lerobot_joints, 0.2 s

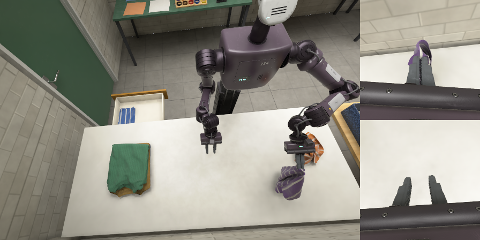R joints -16 -8 12 133 -42 -85 28, 429 -221 1045, 50 0 -87, 0 -100 0, 30. L joints 50 50 -54 121 -64 -67 114, 563 174 1155, 81 8 -58, -7 -97 -22, 2. Torso joints 885. Base. Camera 704 -331 2014, -45 -5 -89, 5 100 -9
{"right_j1.pos": -16.5, "right_j2.pos": -7.5, "right_j3.pos": 11.6, "right_j4.pos": 133.3, "right_j5.pos": -42.1, "right_j6.pos": -85.1, "right_j7.pos": 28.4, "right_grip.pos": 27, "left_j1.pos": 50.0, "left_j2.pos": 49.6, "left_j3.pos": -54.2, "left_j4.pos": 121.2, "left_j5.pos": -64.3, "left_j6.pos": -67.5, "left_j7.pos": 113.9, "left_grip.pos": 2, "t1.pos": 884.8, "forward.pos": 0.0, "left.pos": 0.0, "turn_left.pos": 0.0}

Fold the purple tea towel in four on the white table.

{"right_j1.pos": -16.4, "right_j2.pos": -7.5, "right_j3.pos": 11.6, "right_j4.pos": 133.3, "right_j5.pos": -42.1, "right_j6.pos": -85.1, "right_j7.pos": 28.4, "right_grip.pos": 27, "left_j1.pos": 53.5, "left_j2.pos": 50.9, "left_j3.pos": -57.3, "left_j4.pos": 123.8, "left_j5.pos": -61.1, "left_j6.pos": -69.3, "left_j7.pos": 106.5, "left_grip.pos": 1, "t1.pos": 884.9, "forward.pos": -0.1, "left.pos": 0.0, "turn_left.pos": 0.0}
